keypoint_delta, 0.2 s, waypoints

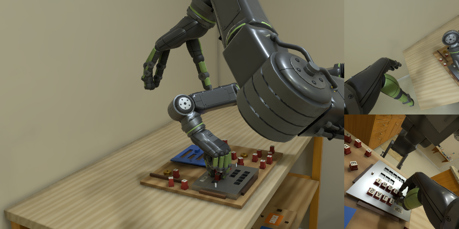R 110 467 979, 1 100 -2, 84 -2 -54, 9, tips 16 30 125, 15 64 126, 7 44 67, -10 41 60, -22 40 54. L 8 146 743, 0 100 0, 91 0 -41, 96, tips 15 12 123, 21 -106 124, 4 -106 125, -13 -107 122, -28 -104 102. Base. Camera 515, -1 27 96, 100 5 0

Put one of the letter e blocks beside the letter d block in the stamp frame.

R499489501495499502503499496t500500500i500500500m499500505r500499505l501499503 L500500500 B500500500
